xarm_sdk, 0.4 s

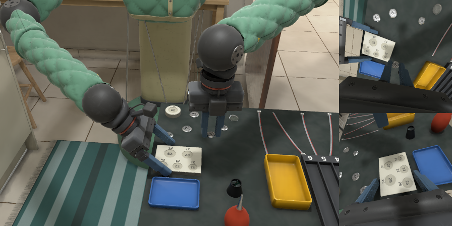R 947 125 19, 1 71 -71, 100 0 0, 95. L 950 225 108, 0 0 -100, -12 99 0, 20. Camera 1536 179 600, -79 -7 -61, -9 100 0
right.set_servo_cartesian([947.4, 124.7, 18.9, 179.6, -44.9, 90.0])
right.set_gripper_position(734)
left.set_servo_cartesian([949.6, 225.1, 108.3, -179.9, -0.3, -173.1])
left.set_gripper_position(157)

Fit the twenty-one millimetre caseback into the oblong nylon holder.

right.set_servo_cartesian([947.4, 124.4, 18.8, 179.6, -44.9, 90.0])
left.set_servo_cartesian([965.9, 218.9, 118.1, -180.3, 0.3, -179.7])
left.set_gripper_position(135)
